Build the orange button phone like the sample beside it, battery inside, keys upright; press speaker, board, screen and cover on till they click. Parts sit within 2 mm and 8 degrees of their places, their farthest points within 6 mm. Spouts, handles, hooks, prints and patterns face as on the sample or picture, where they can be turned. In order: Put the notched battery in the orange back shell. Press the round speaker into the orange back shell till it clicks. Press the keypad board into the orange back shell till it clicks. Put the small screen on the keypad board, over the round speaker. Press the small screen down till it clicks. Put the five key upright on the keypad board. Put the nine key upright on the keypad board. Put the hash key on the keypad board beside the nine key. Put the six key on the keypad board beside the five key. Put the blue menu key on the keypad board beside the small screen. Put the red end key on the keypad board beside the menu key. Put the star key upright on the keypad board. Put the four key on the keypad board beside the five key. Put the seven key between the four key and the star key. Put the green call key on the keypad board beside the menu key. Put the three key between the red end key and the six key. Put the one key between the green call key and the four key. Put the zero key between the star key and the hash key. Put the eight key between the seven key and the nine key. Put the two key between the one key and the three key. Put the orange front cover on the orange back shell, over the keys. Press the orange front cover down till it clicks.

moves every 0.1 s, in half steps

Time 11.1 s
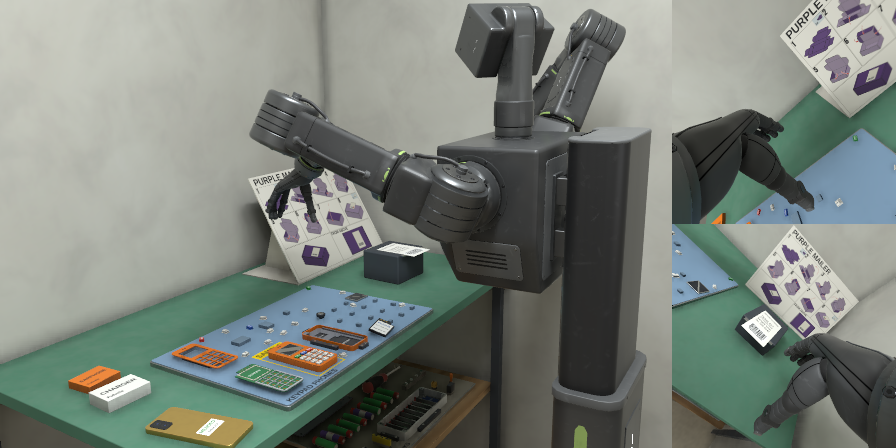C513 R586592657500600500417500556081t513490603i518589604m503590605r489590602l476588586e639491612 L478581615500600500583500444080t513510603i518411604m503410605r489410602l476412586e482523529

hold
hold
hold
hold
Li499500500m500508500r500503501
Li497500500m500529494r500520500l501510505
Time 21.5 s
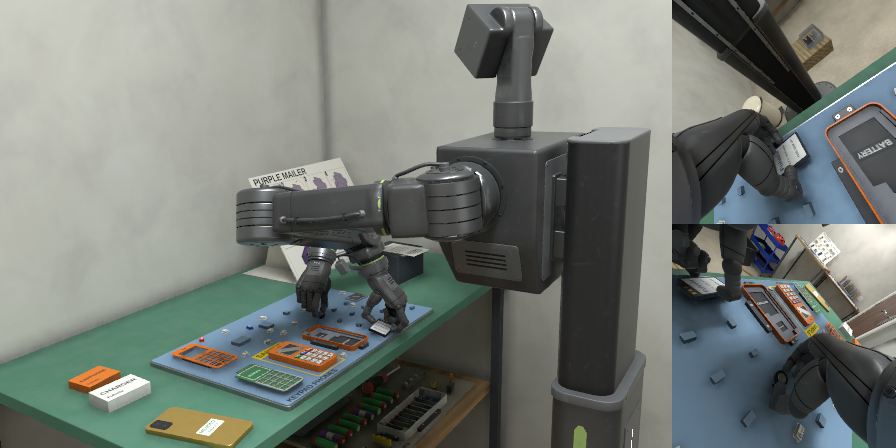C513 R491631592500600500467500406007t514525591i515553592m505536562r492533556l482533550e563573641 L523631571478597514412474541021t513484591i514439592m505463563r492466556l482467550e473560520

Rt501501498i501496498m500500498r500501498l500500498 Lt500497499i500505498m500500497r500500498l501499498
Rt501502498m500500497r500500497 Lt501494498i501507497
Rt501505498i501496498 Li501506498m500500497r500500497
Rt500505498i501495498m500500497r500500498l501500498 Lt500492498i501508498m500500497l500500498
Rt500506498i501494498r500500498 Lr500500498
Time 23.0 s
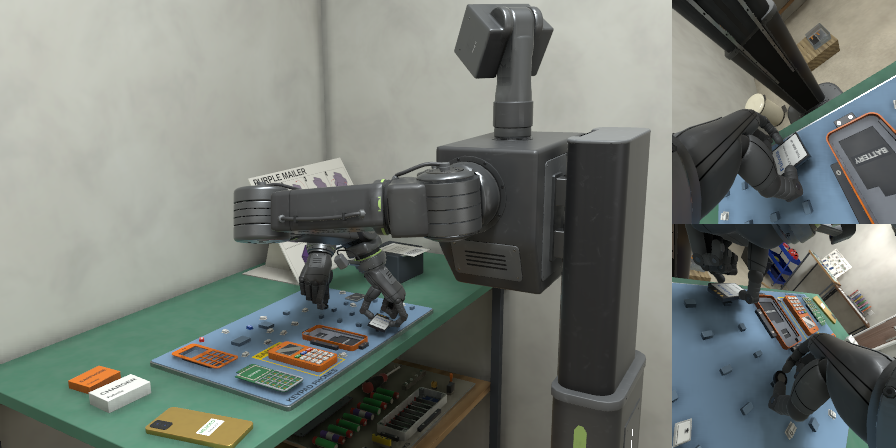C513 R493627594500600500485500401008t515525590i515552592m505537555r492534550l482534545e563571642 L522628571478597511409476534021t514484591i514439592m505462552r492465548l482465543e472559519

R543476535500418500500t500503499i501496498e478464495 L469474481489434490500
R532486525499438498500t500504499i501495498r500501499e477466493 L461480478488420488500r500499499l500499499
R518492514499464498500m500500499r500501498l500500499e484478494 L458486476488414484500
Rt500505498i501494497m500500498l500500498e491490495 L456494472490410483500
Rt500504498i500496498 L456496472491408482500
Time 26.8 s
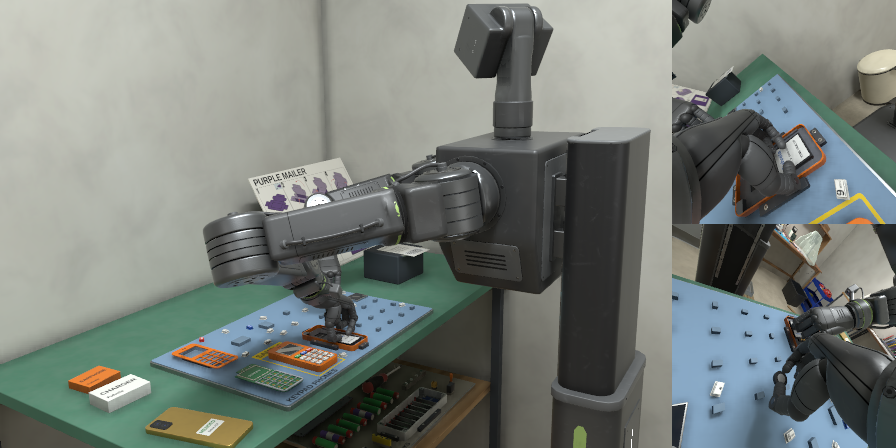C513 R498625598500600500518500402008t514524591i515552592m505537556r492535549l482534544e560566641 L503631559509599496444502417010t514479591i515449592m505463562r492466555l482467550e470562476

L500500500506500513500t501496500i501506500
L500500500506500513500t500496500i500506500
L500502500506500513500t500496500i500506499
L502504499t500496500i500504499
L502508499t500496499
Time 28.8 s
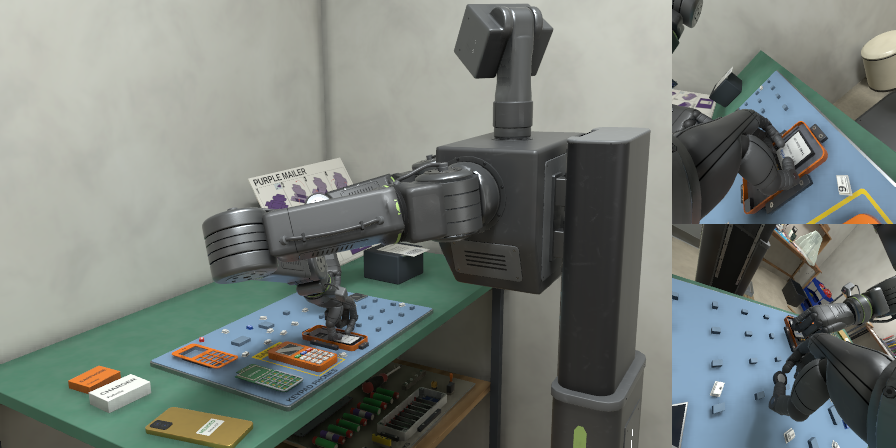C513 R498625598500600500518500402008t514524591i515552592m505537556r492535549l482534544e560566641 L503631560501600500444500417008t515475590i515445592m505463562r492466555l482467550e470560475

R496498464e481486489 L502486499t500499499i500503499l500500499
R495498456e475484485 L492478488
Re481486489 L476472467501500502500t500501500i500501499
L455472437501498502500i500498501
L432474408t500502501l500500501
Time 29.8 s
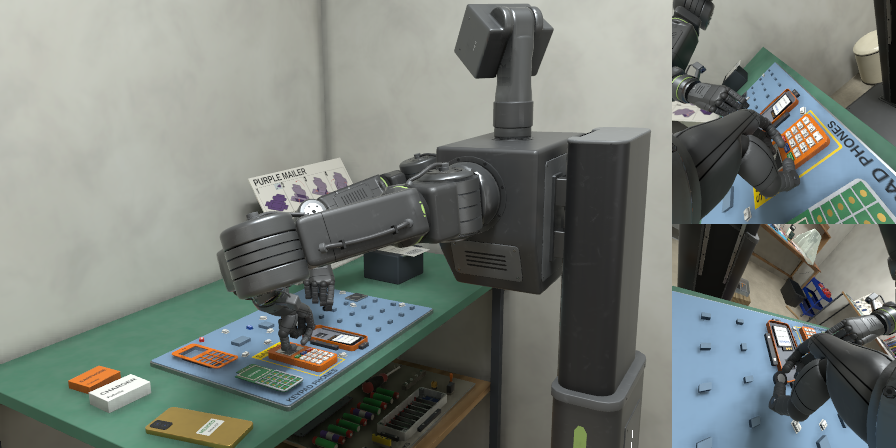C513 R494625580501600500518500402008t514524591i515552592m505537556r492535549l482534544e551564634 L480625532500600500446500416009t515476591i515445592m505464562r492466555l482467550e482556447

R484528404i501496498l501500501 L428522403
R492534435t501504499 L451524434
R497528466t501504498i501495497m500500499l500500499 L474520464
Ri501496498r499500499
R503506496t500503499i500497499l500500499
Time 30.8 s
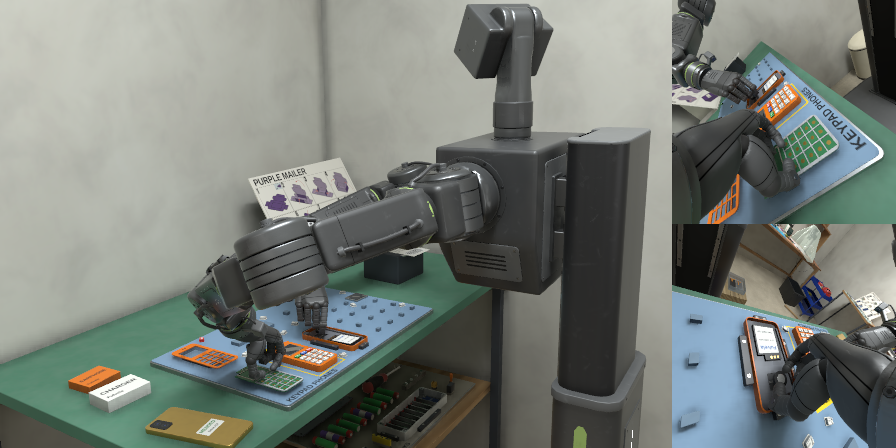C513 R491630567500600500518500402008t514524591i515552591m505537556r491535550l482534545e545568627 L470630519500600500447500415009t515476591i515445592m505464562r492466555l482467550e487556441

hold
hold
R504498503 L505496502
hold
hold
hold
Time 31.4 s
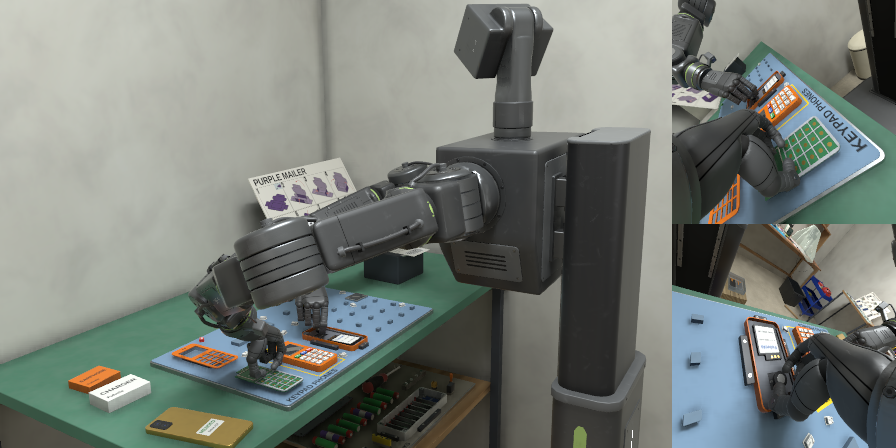C513 R492630567500600500518500402008t514524591i515552591m505537556r491535550l482534545e545568627 L470630519500600500447500415009t515476591i515445592m505464562r492466555l482467550e487556441

hold
R504506498500498504500
R505510497501494506500
R505512497
R504510500
hold
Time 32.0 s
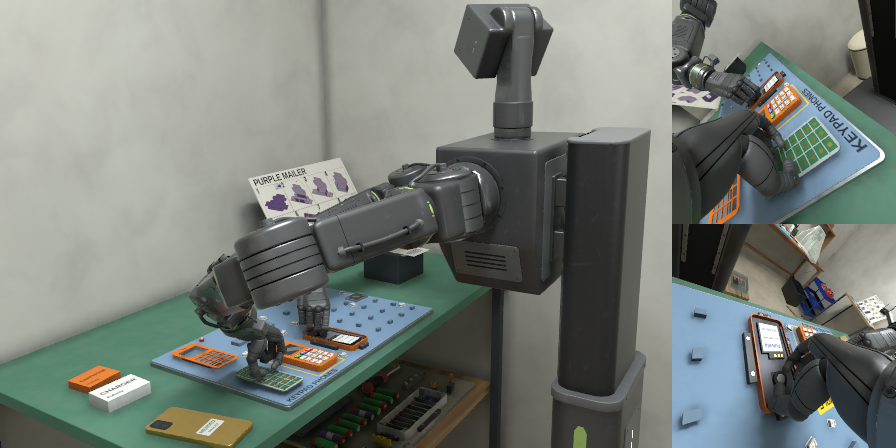C513 R492632567498600500521501402008t514524591i515552591m505537556r491535550l482534545e545569627 L470630519500600500447500415009t515476591i515445592m505464562r492466555l482467550e487556441

hold
hold
hold
R502506499
R502512499
R503518501
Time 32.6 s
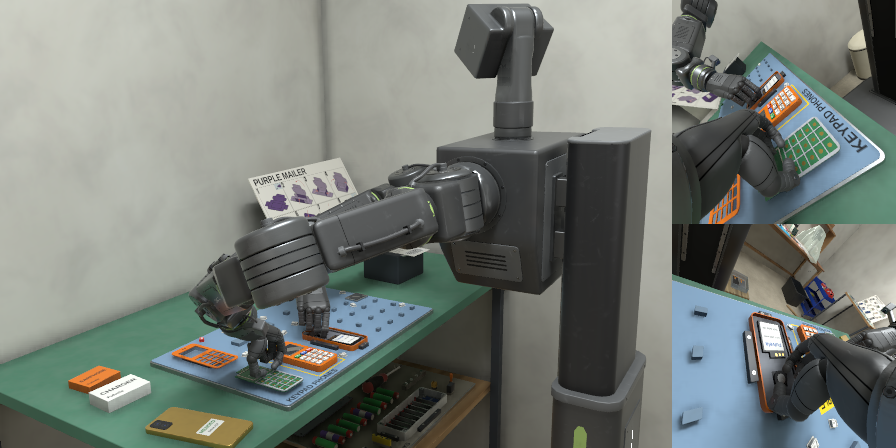C513 R492633567498600500521501402008t514524591i515552591m505537556r491535550l482534545e545569627 L470629519500600500447500415009t515476591i515445592m505464562r492466555l482467550e487556441

R504522500t501504499 L501500502
R503526501t501504498m500500499r500500499
R503530501i500496499l501500499
hold
R503528501t500504498i500495499
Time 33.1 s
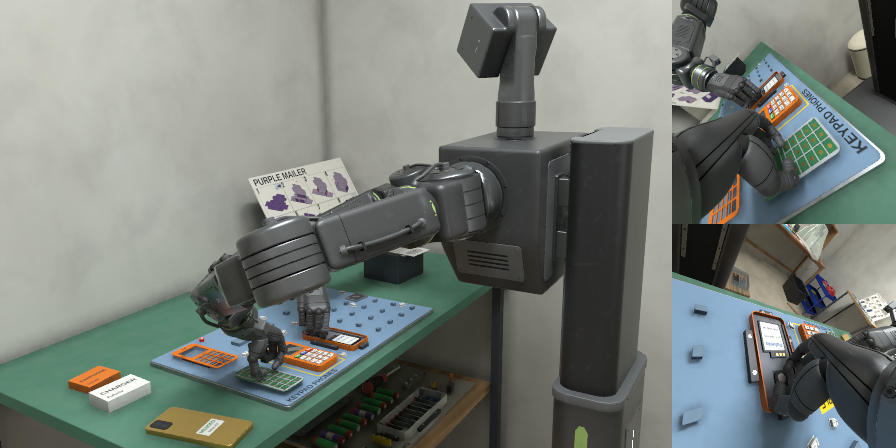C513 R492633567496600502520503402008t515524590i515552590m505537555r491535549l482534544e545569626 L470630519500600500447499415009t515476591i515445592m505464562r492466555l482467550e487556441

R503516501
R504506500t500504499m500500501l500500501
R504500500e501498502
R504494500t500503499i501496499
Rt500501499i500499499m500500499l500500499
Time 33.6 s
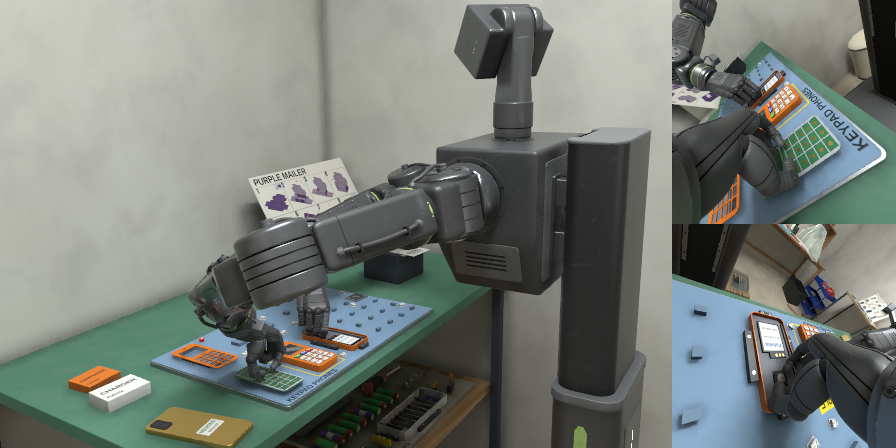C513 R492633566497600501521501402008t515524591i515552591m505537556r491535549l482534545e545569627 L470630519500600500447500415009t515476591i515445592m505464562r492466555l482467550e487556441

Rt500500499i500501499m500500499
Rt500498499i500502499
Rt500497500i500503500
Rm500500501r500500501l501500501
Rt499499501i499503501m500499504r500498503l501499502
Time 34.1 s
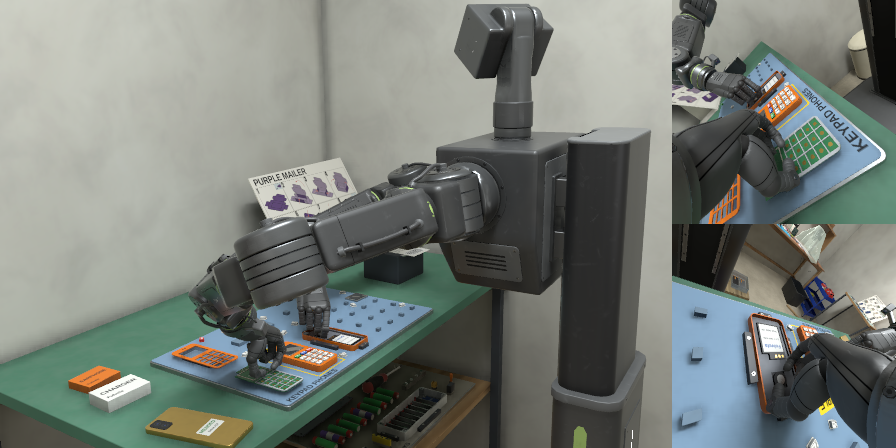C513 R492632566498600500521501402012t515522590i515555590m505537555r491535549l482534544e545569627 L470630519500600500447500415009t515476591i515445592m505464562r492466555l482467550e487556441

hold
Rr500499502l500499502
hold
Rr500501501l500500501
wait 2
R503490501
R504480500500502500500t500503500i500498501m500500504r500500503l500500503
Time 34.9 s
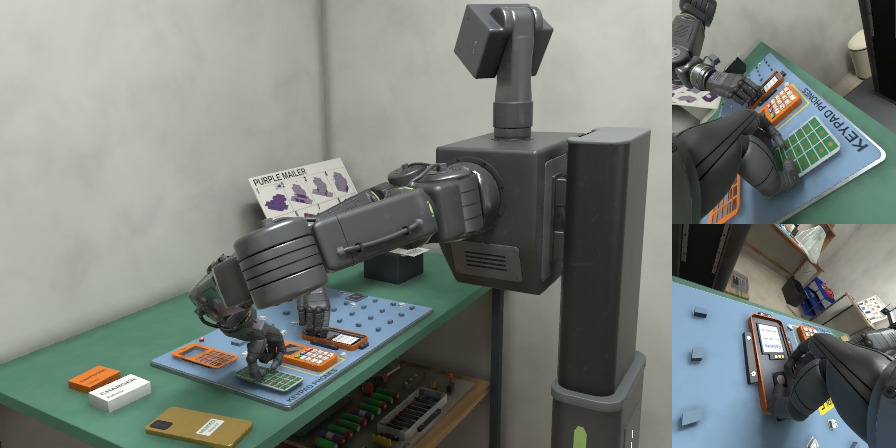C513 R492632566498600500521501402012t514522591i514557591m505536559r492534552l482533547e545569627 L470630519500600500447500415009t515476591i515445592m505464562r492466555l482467550e487556441

R514470493500516500500t500505500i500496501
R530464484500534500500i500495500
R549470473500558500500t500503500i501494500
R563480464499576498500i501494500e533444546
R569492459499586498500t500501500i501495500
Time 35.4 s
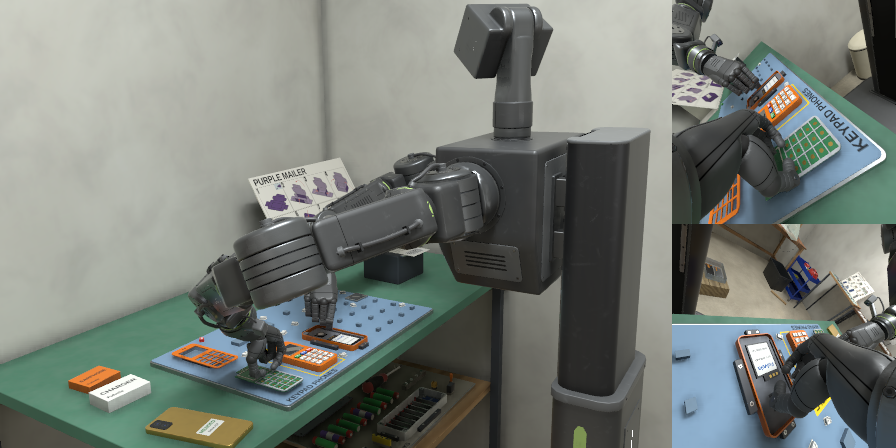C513 R497627563498600502494502400004t514527591i515550592m505536562r492534555l482533550e550562633 L470630519500600500447500415009t515476591i515445592m505464562r492466555l482467550e487556441

R573500457496586497500t500502500i501494500e515440522
R567510460494574496500t500503500i500495500e517486518
R555518466492560497500t500504499i500495499e517528512
R536520479493540499500t500504500 L503498501
R517518490t500504500
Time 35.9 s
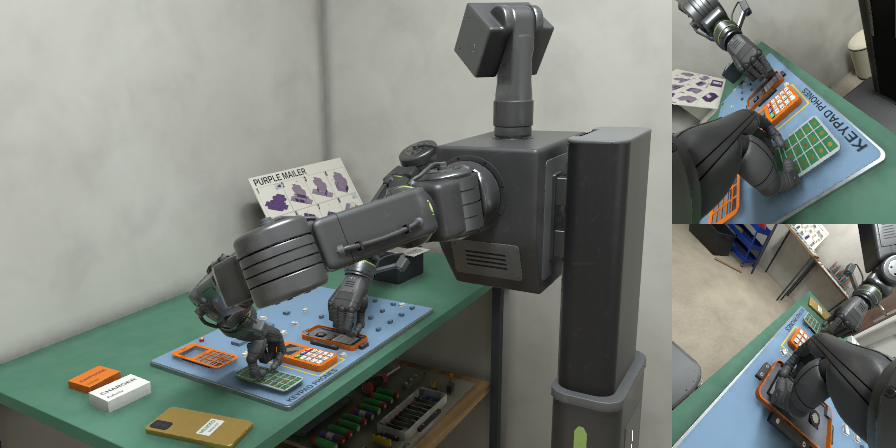C513 R509629556501600501448501415000t514531590i516543592m505536563r492534555l482533550e553559637 L470630519500600500447500415009t515476591i515445592m505464562r492466555l482467550e487556441

R507510497498510501500t500504500
R504504498t500505500
Rt500501499
Rt501502498i501497498m500500498r500500499l501500499
Ri501496498m500500497r500500498l501500498
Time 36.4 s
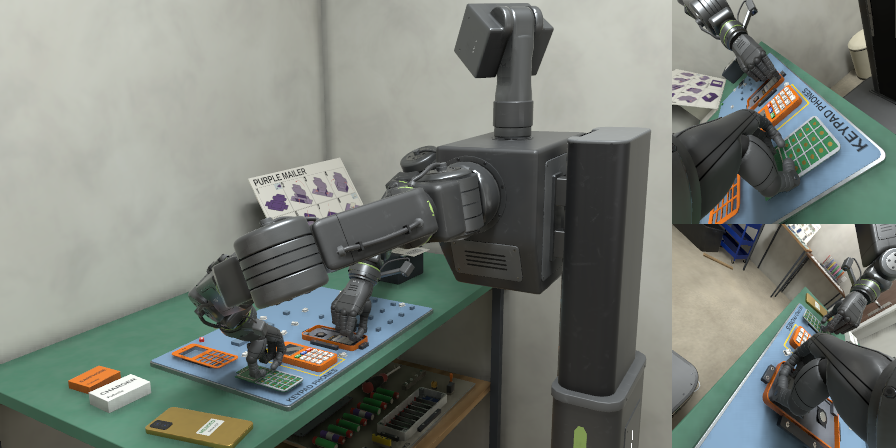C513 R510631555500600500444500417000t515533590i516543591m505536562r492534555l482533549e554561637 L470630519500600500447500415009t515476591i515445592m505464562r492466555l482467550e487556441

hold
R503500501m500500497r500500498l500500498
R503504501r500500498l500500498
R503506501r500500498
R503508501t500503499
Rm500500499
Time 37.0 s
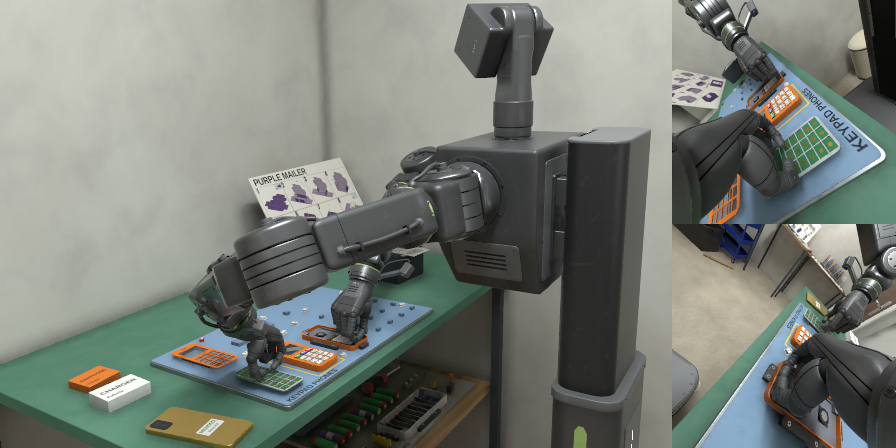C513 R510632555500600500444500417000t515533590i517542591m506536558r492534552l482533547e554562637 L470630519500600500447500415009t515476591i515445592m505464562r492466555l482467550e487556441

R501502502
Rt500502499i500498499
R499500503
Rr500501499
hold
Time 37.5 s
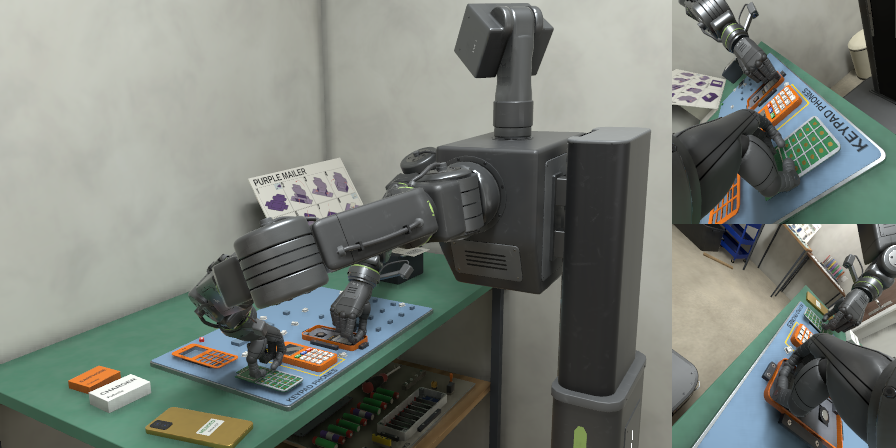C513 R509632555500600500444500417000t514533590i516542591m506536557r492534551l482533546e554562637 L470630519500600500447500415009t515476591i515445592m505464562r492466555l482467550e487556441

R502496499
R502492499i501499499
R499488503
R487492510
R474496519
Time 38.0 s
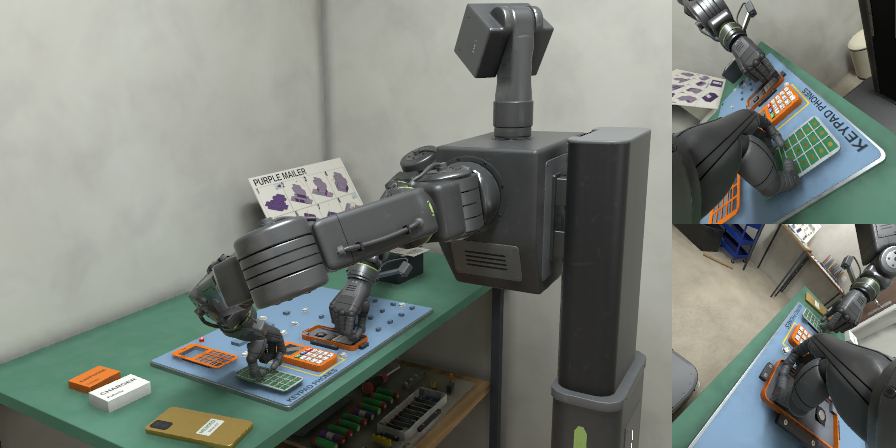C513 R509631556500600500444500417000t514533590i517542591m506536557r492535551l482533546e554561637 L470630519500600500447500415009t515476591i515445592m505464562r492466555l482467550e487556441

R465498525
R466500522
R479504516
R491508509
R499508503i500498499
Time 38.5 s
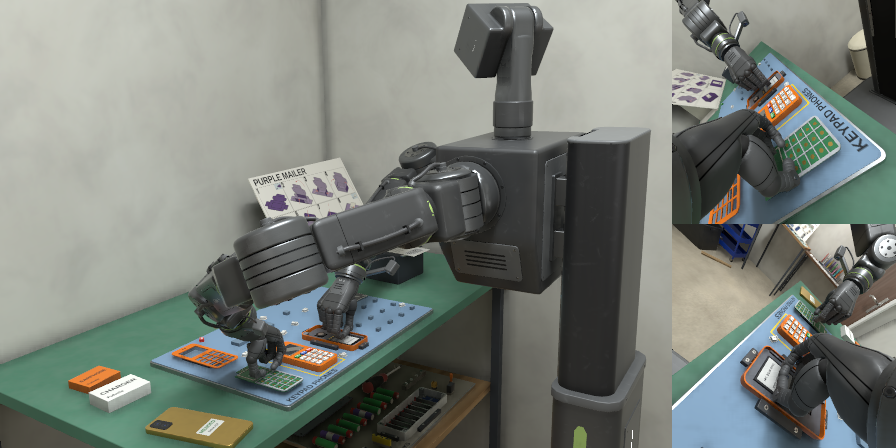C513 R503631560500600500444500417000t514533590i517542591m506536557r492535551l482533546e553559637 L470630519500600500447500415009t515476591i515445592m505464562r492466555l482467550e487556441

R503508501
R503508501
R503508501
R503508501i500498499
R503510501t501505497i500495497
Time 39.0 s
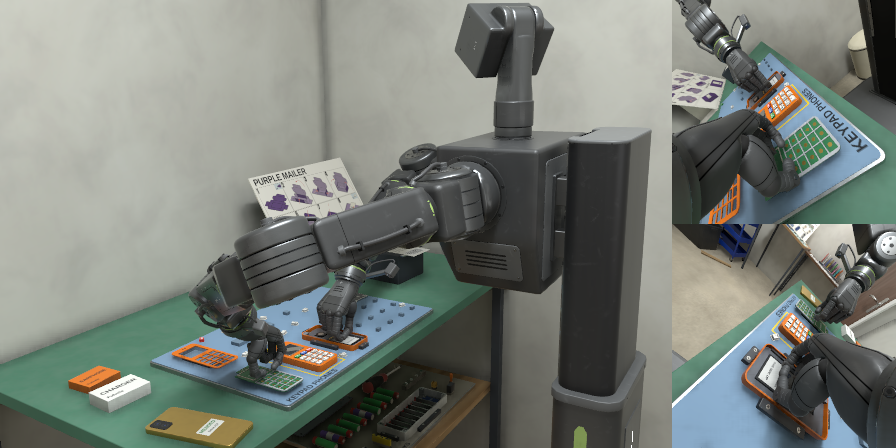C513 R503633559500600500444500417000t514533590i517542590m506536557r492535551l482533546e553560637 L470630519500600500447500415009t515476591i515445592m505464562r492466555l482467550e487556441

Rt501507497i500494497m500501498r500500498l500501498
R503506501m500500498
R504502503m500500497
R503494501m500500498r500501498l500501498e497490499
R504486500e498484501
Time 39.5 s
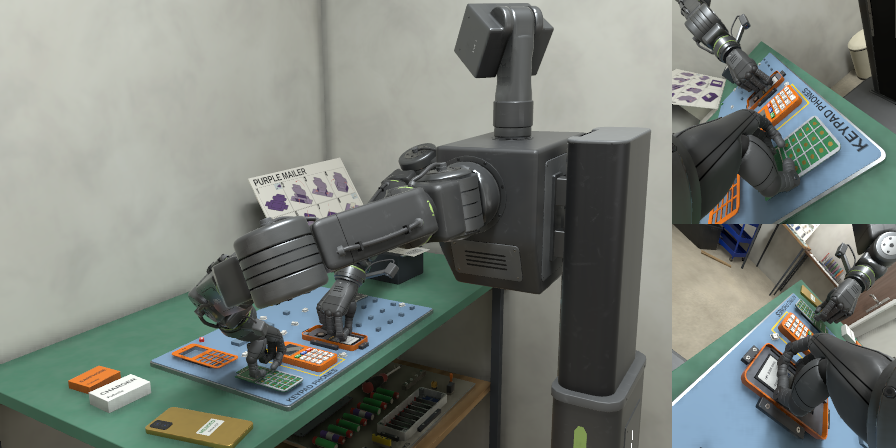C513 R503633560500600500444500417000t514534590i519540590m506537554r492535549l482534544e553560637 L470630519500600500447500415009t515476591i515445592m505464562r492466555l482467550e487556441

R504480500i498496498m500501499
Rm500501499
hold
hold
hold
L503504501
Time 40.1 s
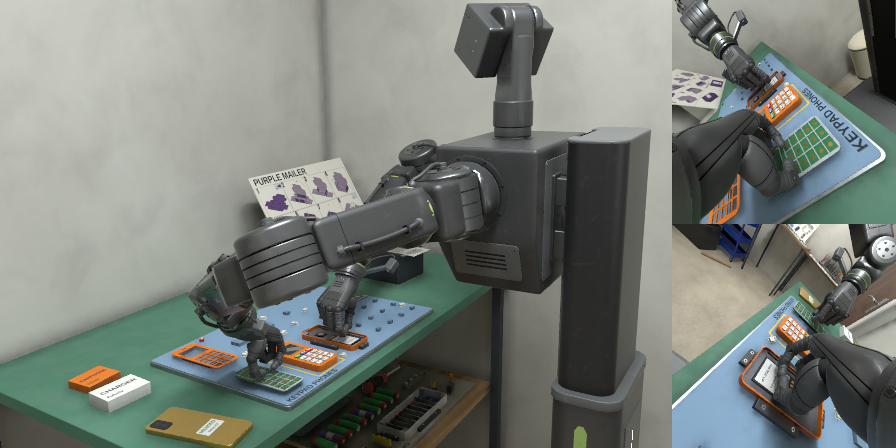C513 R503630560500600500444500417000t514534590i519541591m506538553r492536547l482535543e553558637 L470630519500600500447500415009t515476591i515445592m505464562r492466555l482467550e487556441

L503508501
Rt501501499i498500500m500500499r499501499 L504510500
Rm500500501r500500501l500500501 L503508501
Rm500499503r500499502l500499502
L502502499
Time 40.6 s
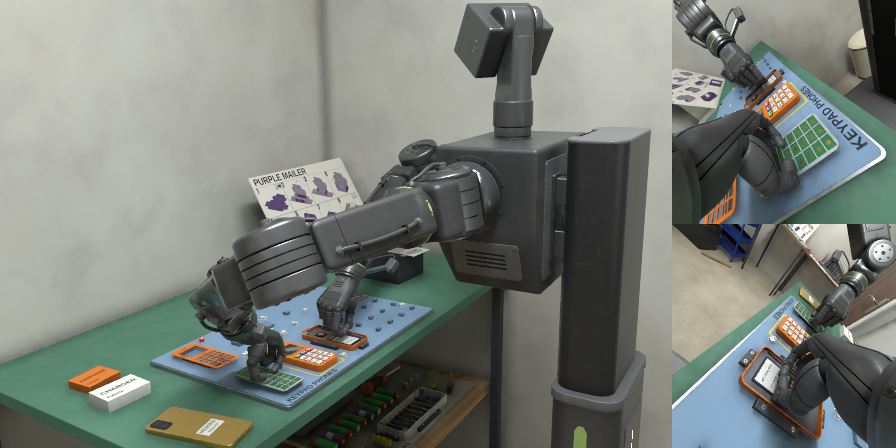C513 R503630560500600500444500417000t514533590i517542591m506537555r492535549l482534544e553558637 L470631519500600500447500415009t515476591i515445592m505464562r492466555l482467550e487556442

Rm500499503r500499502l501499502
Lt500497500i500503500
Rm500500501 Lt500495500i500505500
Li501505500
Lt500501500i500501500
Lt500498498i500504498m500500499l500500499
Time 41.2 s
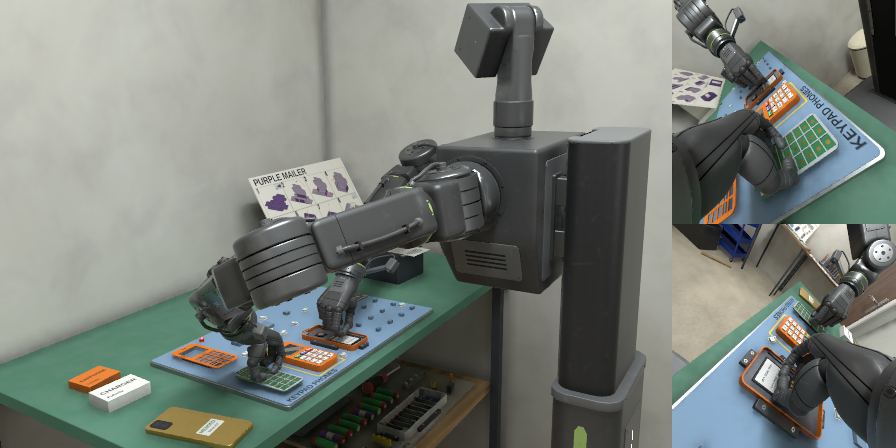C513 R503630560500600500444500417000t514533590i517542591m506537557r492535550l482534546e553558637 L470631519500600500447500415006t515474591i515448592m505464562r492466555l482467550e487556441

Lt500495497i501506496m500500498r500500498l501500498
Ri500499499 Lt501493496i502508496m500500497
Lm500500497r500500497l501500498
R503498501 Lt500492496i501508496m500500497l501500498
Lm500500497r500500498
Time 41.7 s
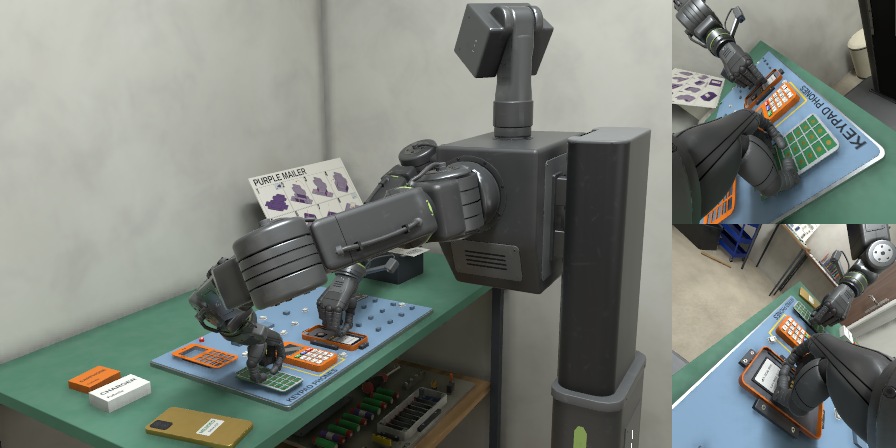C513 R503630560500600500444500417000t514533590i517542591m506537557r492535550l482534546e553558637 L470632519500600500447500415006t515475590i515448592m505464558r492466552l483467547e487557441

Lr500500498l500500498
Lt501492497m500500497r500500498l500500498
hold
R503494501 L503494501m500500498r500500498l500500498
R502486499 L503486501
R503480512500508500500t500499500i500501500m500500501r500500501l500500501 L510472513m500499498r499499498l500499499
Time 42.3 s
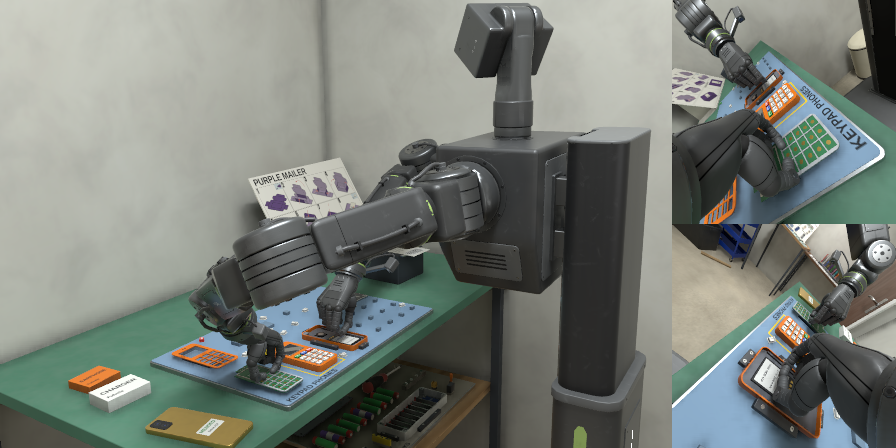C513 R503629560500600500444500417000t514533590i517543591m506537557r492535550l482534546e553557637 L470631519500600500447500415006t515475591i515448592m505464554r492467549l482467544e487556441

R506478531499522498500t499492502i499509501m500500503r500500502 L526460536
R510480559497544499500t499483502i499519501m500500505r500498503l500499503 L545456567
R514482591496566497500t499482500i497521500r500498503l500499503 L566464599e459492548
R517484616494586496500m500500503 L580476619r500499499l500499499
R516486634494598496500i498506499 L588486631502498499500
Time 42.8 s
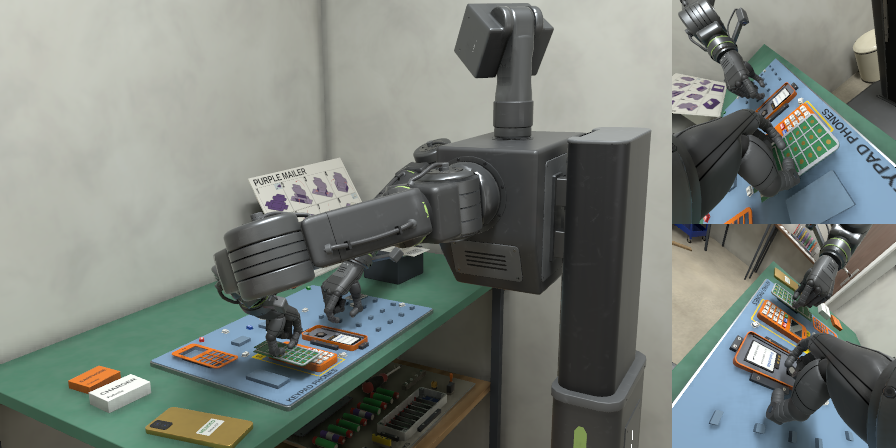C513 R504626572502600498421500439022t513515591i514564592m505537562r492533554l482533549e564559645 L479624532499600499447499415007t515475591i515448592m505463553r491466548l482466544e482555447

R517490640492604497500r500501501l500500501 L590496635
R519494644492606497500e607524540 L590504635
R522500645493608499500e599518531 L584514622
R522506645493608499500r500500501 L571524599
R520510641492606502500 L550526569
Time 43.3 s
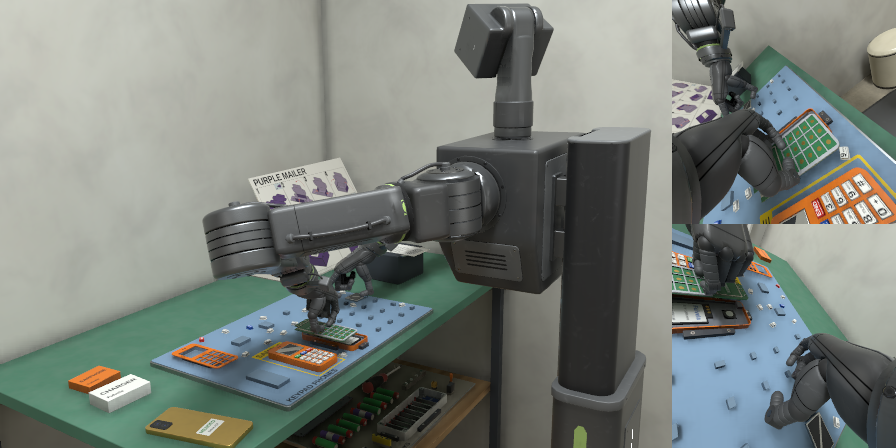C513 R508625601500600491400500508024t513514590i514565591m505536563r492534555l482533550e586564653 L495626558500600499448499415007t515475591i515448592m505463553r492465547l482465543e471557470

R519512630493598503500 L529522537
R517520611495584503500 L514514516
R514530586496566502500
R509536557498544501500
R506530531500524500500
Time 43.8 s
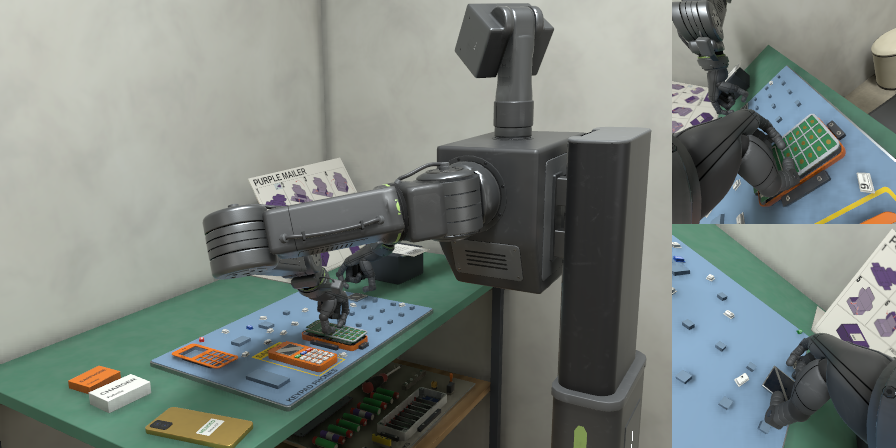C513 R511629622492599488420501559024t513514590i514565591m505536563r492533556l482533550e596568654 L499629563500600500448500415007t515475591i515448592m505463553r492465547l482465543e469559476

R503518512
hold
hold
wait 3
R501500497 L499500498
hold
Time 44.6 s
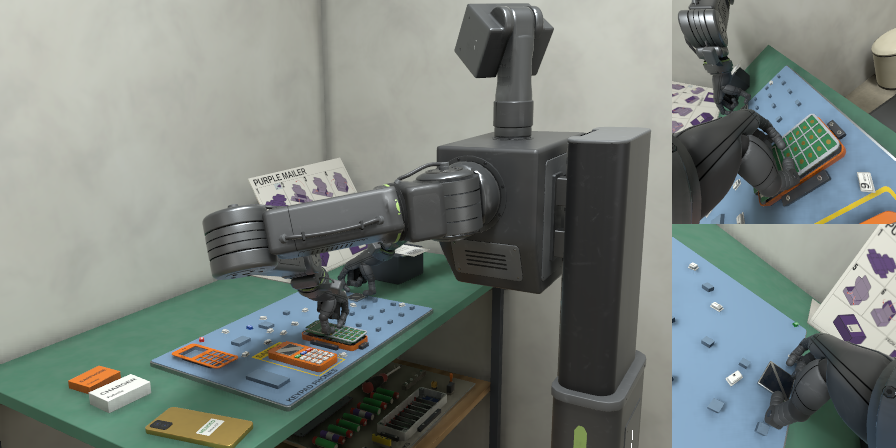C513 R511632624492599489422501563024t513514590i514565591m505536563r492533556l482533550e596569654 L499629563500600500448500415007t515475591i515448592m505463553r492465547l482465543e469559476

L500500496
L501500497
hold
hold
L503504501496502500500
L503510501491504500500
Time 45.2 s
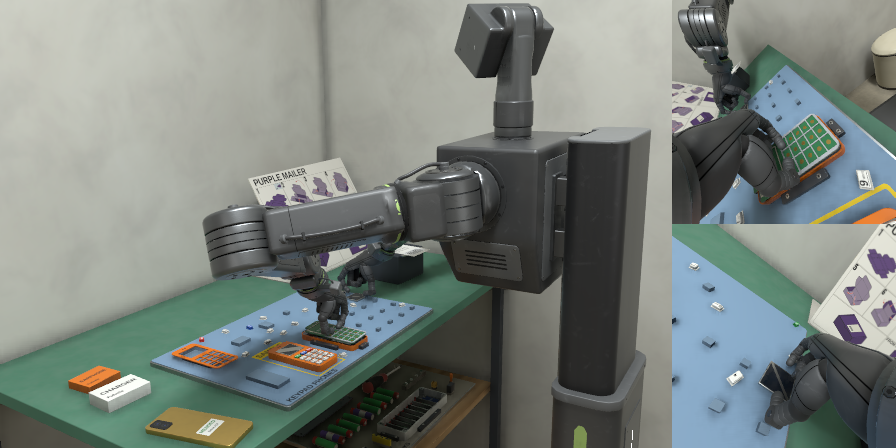C513 R511632624492599489422501563024t513514590i514565591m505536563r492533556l482533550e596569654 L499629562500600500448500415007t515475591i515448592m505463553r492465547l482465543e469559476

L503512501491504500500
L503510501e496498515
Re494494501 L502506499e498496510
R501498497
hold
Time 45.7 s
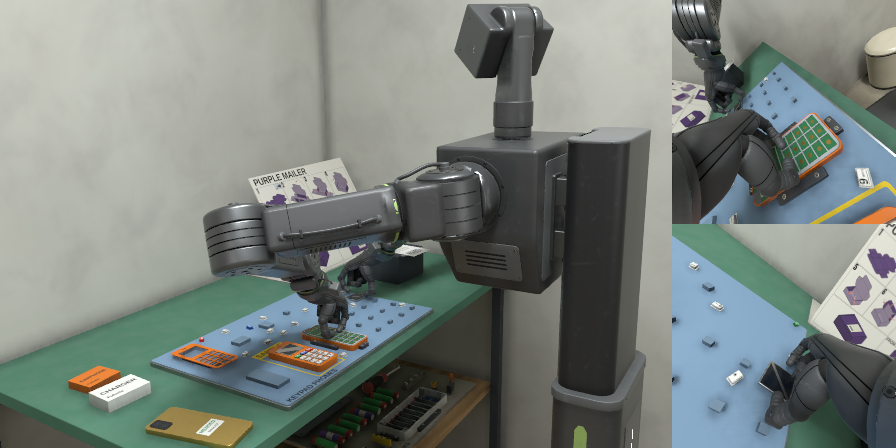C513 R511632624492599489422501563024t513514590i514565591m505536563r492533556l482533550e595569654 L499631563500600496446496416007t515475591i515448592m505463553r492465547l482465543e469559479

hold
L502500499
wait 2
L502506499
L502512499
L502518499
L501524497
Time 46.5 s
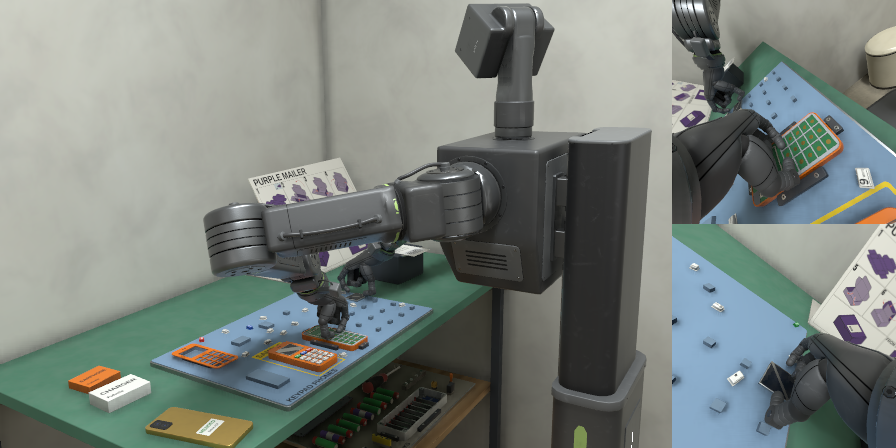C513 R511632623492599489422501563024t513514590i514565591m505536563r492533556l482533550e595569654 L499632563500600496446497416007t515475590i515449591m505463553r492465547l482465543e469559479

L501526497
L501528497
L501528497
L501524497
L501514497
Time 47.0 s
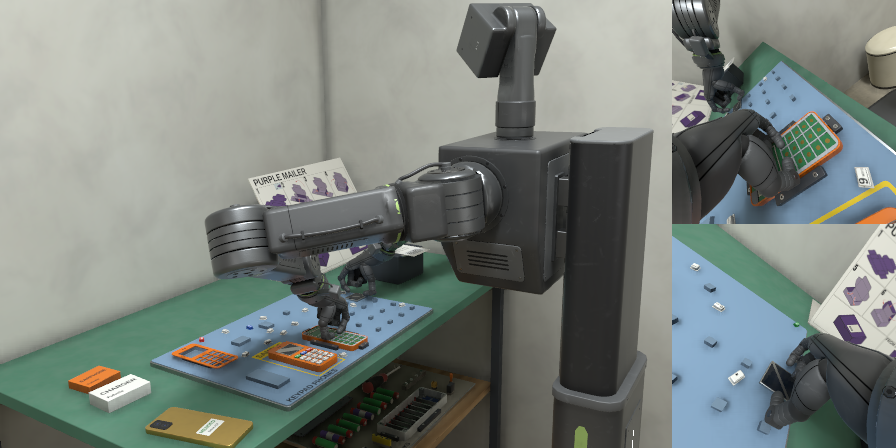C513 R511632623492599489422501563024t513514590i514565591m505536563r492533556l482533550e595569654 L499632563500600497446497416007t515475589i515448590m505463553r492465547l482465543e469560479

L501504497
L501496497
L501492497t500494499i501506499r500499500
Lt500498499i500502499
Lt500501499i500499499r500501500
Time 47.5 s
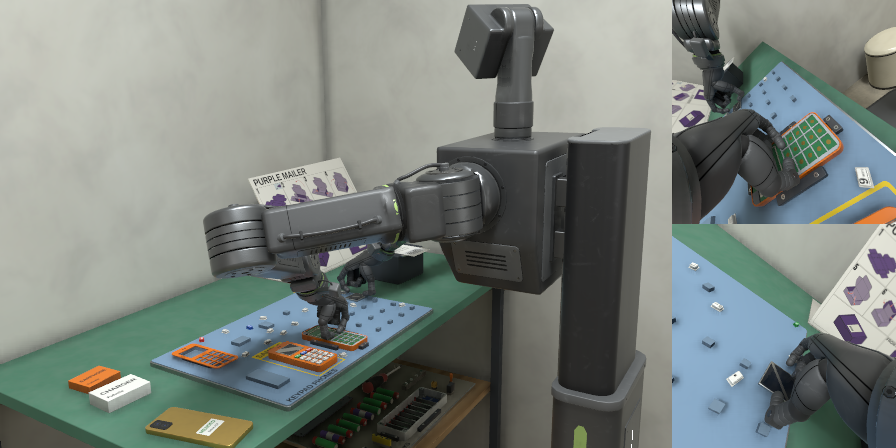C513 R511632624492599489422501563024t513514590i514565591m505536563r492533556l482533550e595569654 L499632563500600496446496416007t515475590i515448591m505463553r492464547l482465543e469560479

Lr500501500
hold
Li500498500m500501503r500500502l500500502
Lt500500501i500498501m500500505r500501503l500501503
Lm500500506l501502503
Lm500500505r500501505l500501504
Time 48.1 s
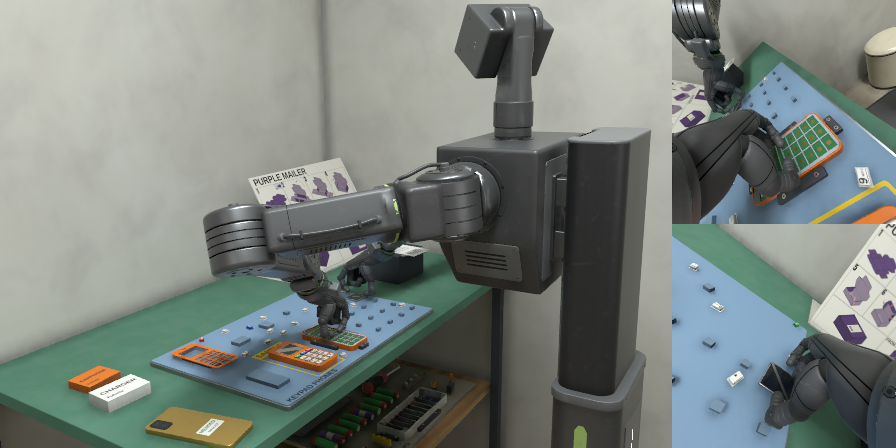C513 R511632623492599489422501563024t513514590i514565591m505536563r492533556l482533550e595569654 L499631563500600496446496416009t515476590i515446591m505463557r492466550l482466546e469559479

R502502499 Lm500500505r500500504
R502506499501502502500
R503508501 Li499499501m500500502r500500502l500500501
R502510499 Ll501500501
Ll501500501
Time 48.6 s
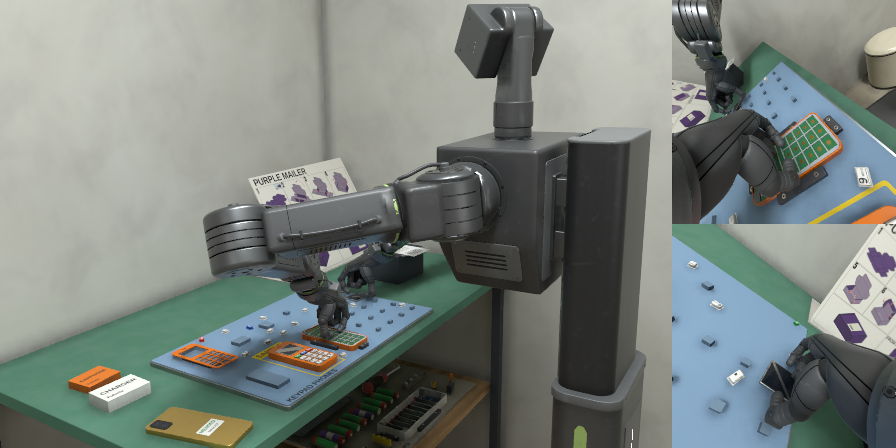C513 R511633624491599489423500563024t513514590i514565591m505536563r492533556l482533550e595569654 L499631562500600496446496416009t515476590i514445592m505463562r492467555l482467549e469559479

R502504499
hold
hold
Rt501504500i500495500
hold
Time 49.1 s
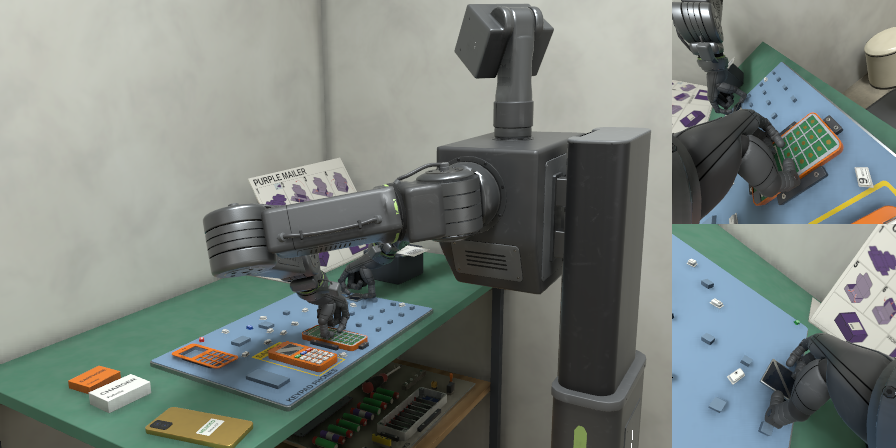C513 R511634624491599489423500563022t513515590i514563591m505536563r492533556l482533550e595570654 L499631562500600496446496416009t515476590i514445592m505463562r492467555l482467549e469559479

hold
Rt500502500i500495500
Rt499498500i500499500
Rt500501500i501496499m500500499r500501499l501500499
Rt500505499i501495498m500500497r500500497l501500498
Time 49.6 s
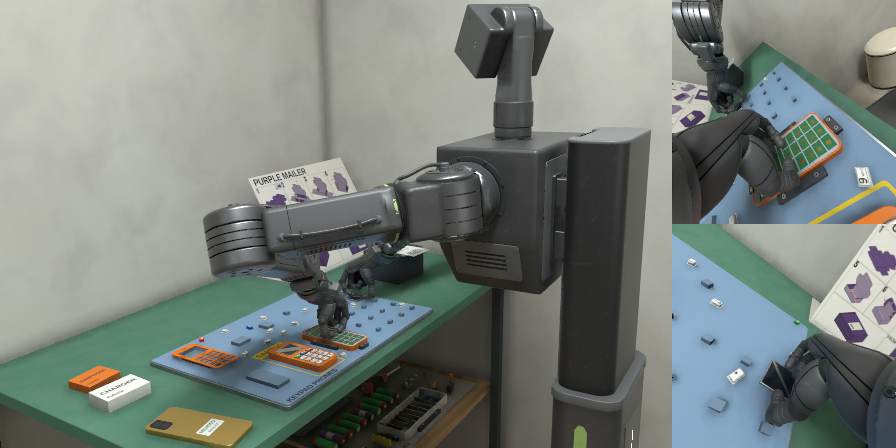C513 R511634624491599489423500563020t513516591i514560591m505537562r492534555l482533550e595570654 L499631562500600496446496416009t515476590i514445592m505463562r492467555l482467549e469559479

Ri501494498 Li500500499
Rt500508498i501492498m500500497l501500498
Rm500500497r500500498l500500498
Rr500500498 Li500500501
Ri501492497m500500497r500500498l500500498 L502498499i500500501
hold
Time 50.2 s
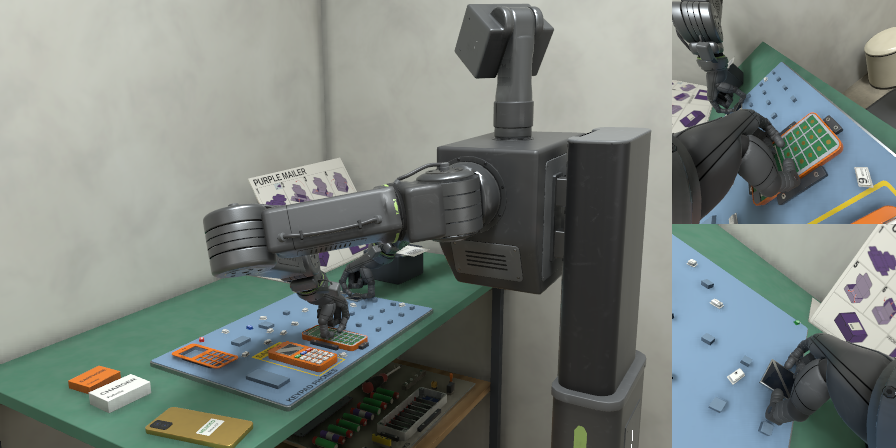C513 R511633624491599489423500563019t513516591i514560592m506537556r492533551l482533546e595570654 L499631562500600496446496416009t515476590i515445592m505463562r492467555l482467549e469559479

Rm500500497r500500498l500501498
R502498499 L502498499
R502492499 L502490499
R500480496m500501498r500501498l500501499 L499482498t499498500i500503500
R493460477 L478474491500496500500t500498499i501503499
R486444451500498500500 L451472481498494501500t500498500i500502500
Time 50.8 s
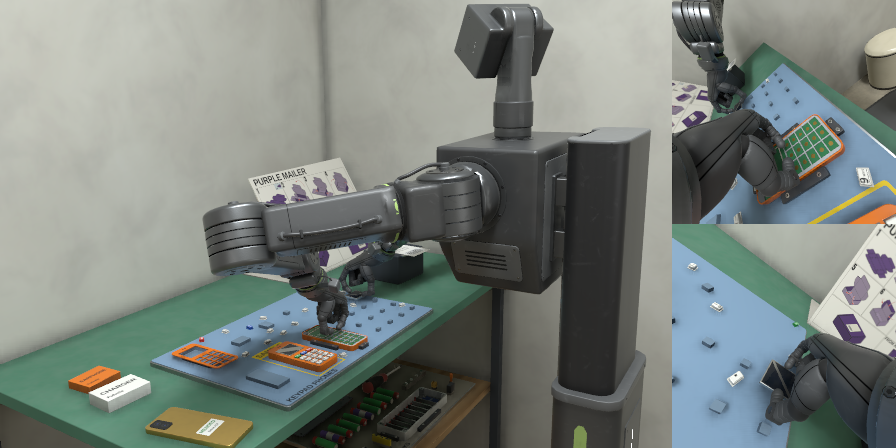C513 R511631623491599489423500564020t513516591i514560592m506537553r492534548l482534544e595569654 L498629562500600496447496416007t514475590i515447592m505463562r492467555l482467549e469558478

R475448414500496500500e431488490 L416474471499488503500t500499499i500502499
R465462384500494500500r499501499l500501499e392480478 L389480462499486503500t500496499i500504498m500500498r500499499l500500499
R458476363500494500500e359462463 L373486456499482503500t500501500i500501500m499500500r500500501l500500501
R454486351500494500500e339444445 L367494452497482504500t500500501i500499501m500500501r500500501
R454494345500492500500e327428420 L364502451498482505500t500501501m500500501
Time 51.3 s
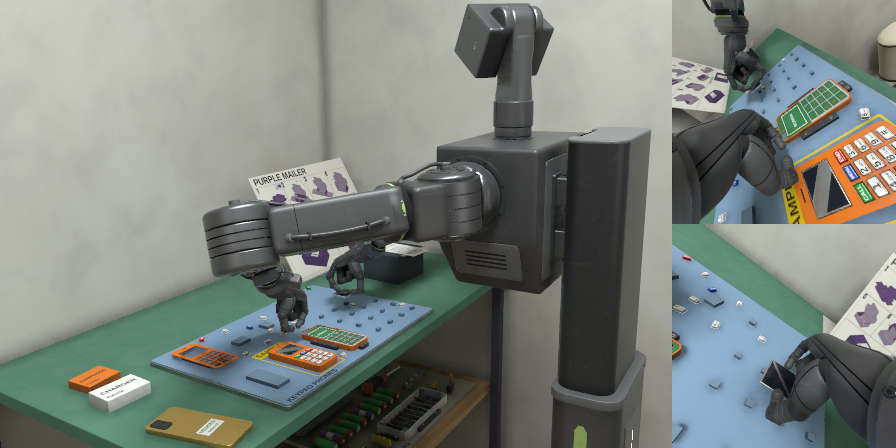C513 R503624601491599489421500561020t513516591i514560592m506538553r491535547l482535543e573564649 L477625556499600495455495411005t515473590i515449591m505464562r492466556l482467550e471556469

R456502346e333426399 L367510452498482505500
R459508356502494499500e348428384 L388522460498486505500
R463512369500494500500e373438381 L415532469499488503500
R470520395500494500500e408466398 L449532482
R479524422e439492422 L476520491499496503500
